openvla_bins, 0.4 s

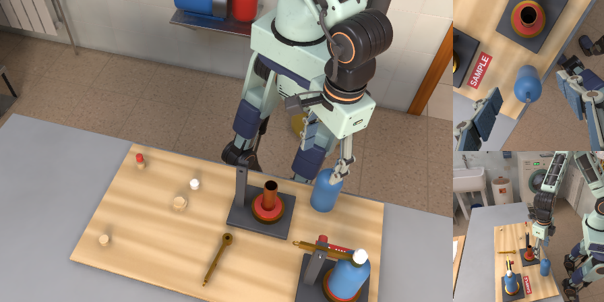R 184 14 798, 0 61 79, -47 -70 53, 80. Camera 1687, 0 -61 -79

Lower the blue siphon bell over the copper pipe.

152 127 134 128 128 128 148
